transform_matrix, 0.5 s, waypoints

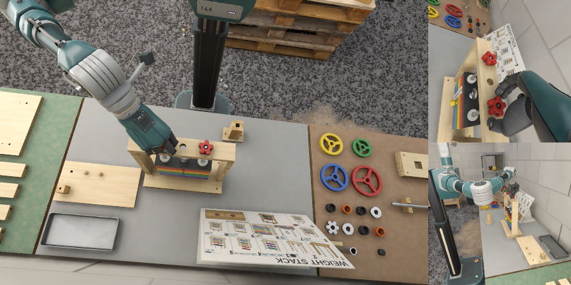R 517 -100 359, 1 0 -100, 54 84 0, 45, tips 15 17 124, 24 76 125, 6 77 126, -10 40 66, -22 39 59. Base. Camera 719 0 933, -35 7 -93, -8 99 10
matrix: -0.844 0.536 0.008 0.517 0.536 0.844 0.001 -0.100 -0.006 0.005 -1.000 0.359; gripper: 0.045; thumb: 0.015 0.017 0.124; index: 0.024 0.076 0.125; middle: 0.006 0.077 0.126; ring: -0.010 0.040 0.066; little: -0.022 0.039 0.059
base: 0.000 0.000 0.000

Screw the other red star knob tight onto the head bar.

matrix: -0.955 0.298 0.006 0.518 0.298 0.955 0.004 -0.099 -0.004 0.006 -1.000 0.359; thumb: 0.015 0.016 0.124; index: 0.024 0.077 0.125; middle: 0.006 0.077 0.125; ring: -0.010 0.040 0.065; little: -0.021 0.039 0.059
